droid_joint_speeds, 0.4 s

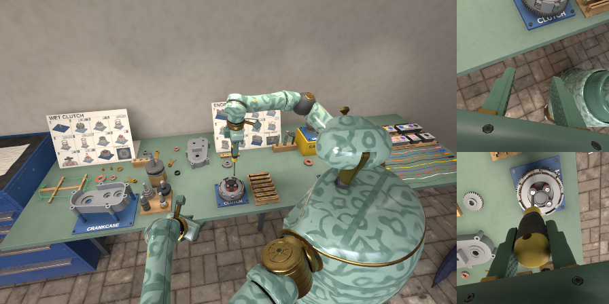R joints 121 11 -92 79 -108 117 -25, 494 -15 284, 2 1 -100, -81 58 -1, 32. L joints 67 89 -59 126 134 -66 -24, 403 274 174, 23 -63 -74, -94 -34 0, 42. Torso joints 303. Base. Camera 34 467 865, 54 -52 -67, -70 -71 -1

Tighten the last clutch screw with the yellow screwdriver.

[-0.10, 0.02, 0.00, 0.08, -0.04, -0.09, 0.16, 0.80, 0.00, 0.00, 0.00, 0.00, 0.00, 0.00, 0.00, 0.62, 0.000, 0.000, 0.000, 0.000]
